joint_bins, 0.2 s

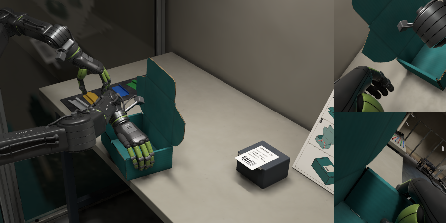R joints 92 -7 -105 67 57 -115 134, 549 -26 39, 19 -26 -94, 40 -86 32, 22, tips 17 32 123, 21 70 125, 4 68 124, -13 67 122, -27 69 109. L joints 137 72 -120 129 81 -69 52, 416 265 154, 1 0 -100, -99 12 -1, 47, tips 15 -16 124, 21 -78 125, 4 -78 125, -12 -79 122, -28 -81 110. Torso joints 293. Base. Camera 375 -1272 960, 17 85 -50, 98 -19 1

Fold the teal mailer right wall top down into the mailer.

128 128 128 128 128 128 128 14 128 129 126 128 127 127 128 127 127 128 128 128 128 128 128 128 127 128 128 129 128 129 125 128 128 128 128 128 128 128 128 128 128 128 128 128 128 128 128 128 128 128
